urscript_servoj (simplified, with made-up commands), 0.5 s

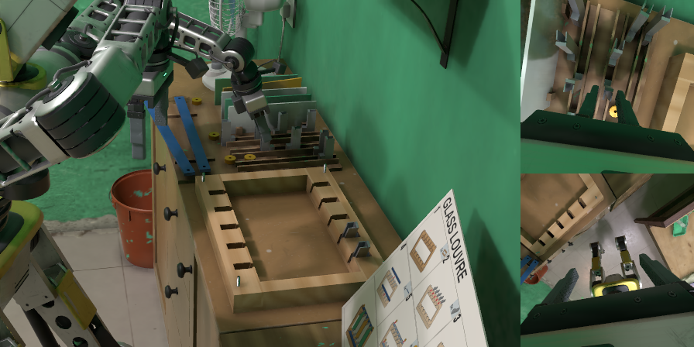R joints 125 21 -83 111 128 -95 94, 278 -24 326, 0 0 -100, 0 -100 0, 110. L joints 65 97 -80 104 -103 58 37, 377 532 69, 31 14 -94, 42 -91 0, 32. Torso joints 377. Base. Camera 638 -1161 941, -13 86 -50, 98 18 5
right: servoj([2.1795, 0.3661, -1.4442, 1.9380, 2.2282, -1.6656, 1.6417])
right: rq_move(0)
left: servoj([1.1369, 1.6973, -1.4004, 1.8236, -1.7945, 1.0199, 0.6506])
left: rq_move(181)
set_torso([0.377])
set_base([0.000, 0.000, 0.0000])

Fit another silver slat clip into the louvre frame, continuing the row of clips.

right: servoj([2.1796, 0.3668, -1.4439, 1.9389, 2.2284, -1.6654, 1.6420])
left: servoj([1.1465, 1.7054, -1.3811, 1.8313, -1.7834, 1.0467, 0.6431])
left: rq_move(255)
set_base([0.000, 0.000, 0.0001])
